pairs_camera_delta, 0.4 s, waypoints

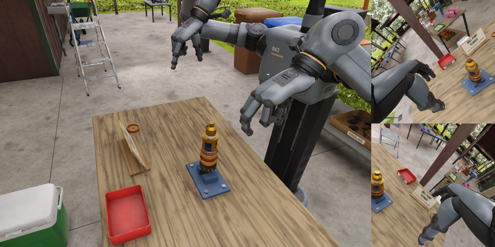R 2 -216 798, -1 81 58, -84 31 -44, 71, tips 17 -13 122, 29 105 124, 6 44 75, -13 40 67. L 178 0 531, 0 82 58, 94 -19 27, 66, tips 17 -4 124, 27 -86 125, 6 -88 125, -13 -40 67. Base. Camera 625, 1 -82 -58

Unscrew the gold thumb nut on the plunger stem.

R: position x=+0 y=+0 z=+0 grip=-1 thumb thumb_x=+0 thumb_y=+0 thumb_z=+0 index index_x=+0 index_y=+0 index_z=+0 middle middle_x=+0 middle_y=-1 middle_z=+0 ring ring_x=+0 ring_y=+0 ring_z=+0 | L: position x=-57 y=-14 z=+68 rotation rx=+0.2 ry=+18.4 rz=+12.9 grip=-19 thumb thumb_x=+0 thumb_y=-10 thumb_z=+0 index index_x=+0 index_y=+9 index_z=+0 middle middle_x=+0 middle_y=+10 middle_z=+0 ring ring_x=+0 ring_y=+0 ring_z=+0
